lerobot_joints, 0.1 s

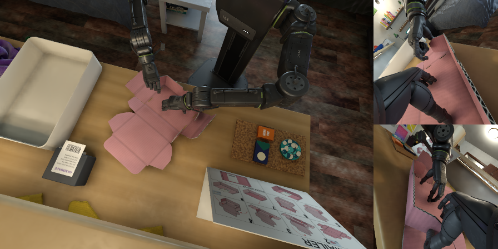R joints 79 47 -83 97 91 -39 -12, 572 -94 34, 13 20 -97, 54 81 24, 32, tips 13 9 91, 13 69 91, 5 36 63, -8 34 56, -18 32 50. L joints 89 28 -97 80 102 -46 -27, 587 25 13, 8 1 -100, -31 95 -1, 76, tips 12 5 105, 17 -82 106, 3 -84 105, -11 -85 102, -23 -83 88. Torso joints 543. Base. Camera 815 220 711, -28 -15 -95, -63 77 6
{"right_j1.pos": 78.6, "right_j2.pos": 47.3, "right_j3.pos": -83.5, "right_j4.pos": 96.9, "right_j5.pos": 91.2, "right_j6.pos": -38.9, "right_j7.pos": -11.7, "right_grip.pos": 39, "right_thumb_x.pos": 12.6, "right_thumb_y.pos": 8.7, "right_thumb_z.pos": 91.1, "right_index_x.pos": 12.9, "right_index_y.pos": 69.4, "right_index_z.pos": 91.4, "right_middle_x.pos": 5.4, "right_middle_y.pos": 36.5, "right_middle_z.pos": 62.8, "right_ring_x.pos": -8.2, "right_ring_y.pos": 33.8, "right_ring_z.pos": 55.8, "right_little_x.pos": -18.2, "right_little_y.pos": 32.3, "right_little_z.pos": 50.0, "left_j1.pos": 89.2, "left_j2.pos": 28.0, "left_j3.pos": -96.9, "left_j4.pos": 80.0, "left_j5.pos": 102.5, "left_j6.pos": -46.3, "left_j7.pos": -26.7, "left_grip.pos": 95, "left_thumb_x.pos": 12.0, "left_thumb_y.pos": 5.4, "left_thumb_z.pos": 104.7, "left_index_x.pos": 17.0, "left_index_y.pos": -82.4, "left_index_z.pos": 106.3, "left_middle_x.pos": 3.0, "left_middle_y.pos": -84.3, "left_middle_z.pos": 104.6, "left_ring_x.pos": -10.8, "left_ring_y.pos": -85.1, "left_ring_z.pos": 102.0, "left_little_x.pos": -23.3, "left_little_y.pos": -83.3, "left_little_z.pos": 88.3, "t1.pos": 543.2, "forward.pos": 0.0, "left.pos": 0.0, "turn_left.pos": 0.0}

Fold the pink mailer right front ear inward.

{"right_j1.pos": 78.1, "right_j2.pos": 41.9, "right_j3.pos": -80.7, "right_j4.pos": 92.5, "right_j5.pos": 99.3, "right_j6.pos": -42.9, "right_j7.pos": -23.3, "right_grip.pos": 38, "right_thumb_x.pos": 11.8, "right_thumb_y.pos": 8.9, "right_thumb_z.pos": 90.8, "right_index_x.pos": 13.0, "right_index_y.pos": 69.6, "right_index_z.pos": 91.4, "right_middle_x.pos": 5.4, "right_middle_y.pos": 36.5, "right_middle_z.pos": 62.9, "right_ring_x.pos": -8.2, "right_ring_y.pos": 34.0, "right_ring_z.pos": 55.4, "right_little_x.pos": -18.1, "right_little_y.pos": 32.2, "right_little_z.pos": 50.0, "left_j1.pos": 88.5, "left_j2.pos": 27.5, "left_j3.pos": -97.3, "left_j4.pos": 79.1, "left_j5.pos": 102.5, "left_j6.pos": -46.4, "left_j7.pos": -27.2, "left_grip.pos": 90, "left_thumb_x.pos": 12.9, "left_thumb_y.pos": 1.9, "left_thumb_z.pos": 105.4, "left_index_x.pos": 17.6, "left_index_y.pos": -84.2, "left_index_z.pos": 105.9, "left_middle_x.pos": 3.2, "left_middle_y.pos": -83.6, "left_middle_z.pos": 105.0, "left_ring_x.pos": -10.9, "left_ring_y.pos": -84.7, "left_ring_z.pos": 101.6, "left_little_x.pos": -23.1, "left_little_y.pos": -84.1, "left_little_z.pos": 87.2, "t1.pos": 542.4, "forward.pos": 0.0, "left.pos": 0.0, "turn_left.pos": 0.0}
